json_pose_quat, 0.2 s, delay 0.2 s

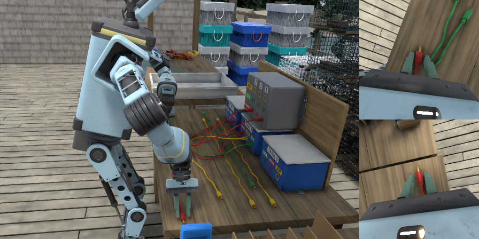R 223 -518 23, -1 -51 -86, -100 -1 2, 27. L 224 303 23, -8 48 -87, 99 17 0, 27. Base. Camera 72 -1358 738, 14 91 -38, 99 -14 3
{"right": {"position": [0.223, -0.518, 0.023], "rotation": [0.192, 0.686, -0.678, 0.181], "gripper": 0.027}, "left": {"position": [0.224, 0.303, 0.023], "rotation": [0.194, -0.624, -0.739, -0.164], "gripper": 0.027}, "base": [0.000, 0.000, 0.000]}

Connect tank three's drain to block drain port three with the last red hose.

{"right": {"position": [0.223, -0.518, 0.013], "rotation": [0.193, 0.685, -0.680, 0.180]}, "left": {"position": [0.223, 0.303, 0.015], "rotation": [0.193, -0.624, -0.739, -0.164]}}
